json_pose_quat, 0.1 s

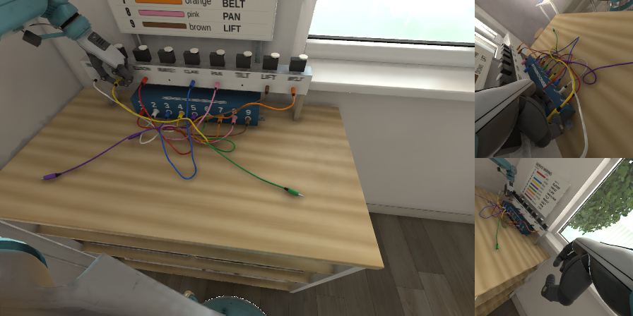R 433 -303 255, 16 23 -96, 76 59 27, 10, tips 17 29 106, 18 65 107, 6 44 74. L 541 550 110, 4 19 -98, -27 95 18, 1, tips 18 -35 106, 19 -56 108, 7 -45 63. Base. Camera 183 28 447, 56 23 -79, 38 -92 0
{"right": {"position": [0.433, -0.303, 0.255], "rotation": [0.022, 0.428, 0.893, 0.140], "gripper": 0.010, "thumb": [0.017, 0.029, 0.106], "index": [0.018, 0.065, 0.107], "middle": [0.006, 0.044, 0.074]}, "left": {"position": [0.541, 0.550, 0.110], "rotation": [0.031, -0.131, 0.986, 0.094], "gripper": 0.001, "thumb": [0.018, -0.035, 0.106], "index": [0.019, -0.056, 0.108], "middle": [0.007, -0.045, 0.063]}, "base": [0.000, 0.000, 0.000]}

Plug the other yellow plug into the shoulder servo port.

{"right": {"gripper": 0.011, "middle": [0.006, 0.044, 0.073]}, "left": {"position": [0.545, 0.551, 0.110], "rotation": [0.030, -0.131, 0.986, 0.095], "gripper": 0.000, "thumb": [0.018, -0.039, 0.104], "index": [0.020, -0.051, 0.105]}}
